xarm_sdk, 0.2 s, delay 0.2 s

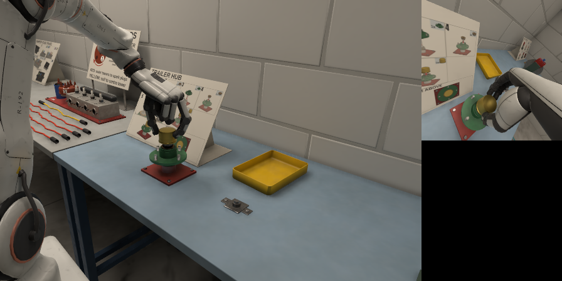R 571 259 149, 0 0 -100, 55 -83 0, 47, tips 21 31 176, 34 101 178, 9 99 177, -14 62 80, -32 60 72. Camera 28 -462 492, 66 64 -39, 71 -71 2
arm.set_servo_cartesian([571.3, 259.3, 148.9, 179.7, -0.1, 33.6])
arm.set_gripper_position(296)
arm.move_thumb(21.0, 31.1, 176.2)
arm.move_index(33.6, 100.6, 178.0)
arm.move_middle(8.6, 99.1, 177.3)
arm.move_ring(-14.3, 61.5, 79.5)
arm.move_little(-31.5, 59.6, 71.8)

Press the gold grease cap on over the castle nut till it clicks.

arm.set_servo_cartesian([571.2, 259.2, 124.9, 179.7, -0.1, 33.6])
arm.set_gripper_position(206)
arm.move_thumb(22.5, 63.0, 168.2)
arm.move_index(31.8, 84.1, 174.1)
arm.move_middle(8.2, 83.7, 172.3)
arm.move_ring(-14.5, 61.8, 79.3)
arm.move_little(-31.0, 59.6, 71.6)
